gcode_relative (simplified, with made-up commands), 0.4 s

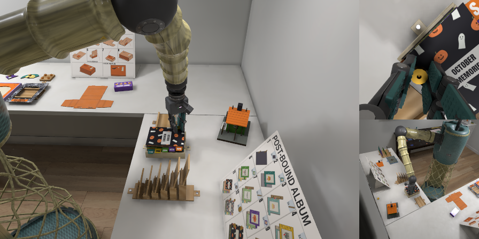R 697 -344 938, 0 -1 -100, -96 29 0, 21. Base. Camera 178 -928 1603, 52 58 -63, 73 -68 -1

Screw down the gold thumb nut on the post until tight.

G91 G1 X-0.6 Y0.0 Z-0.6 A0.4 B0.1 C41.7 S36.6
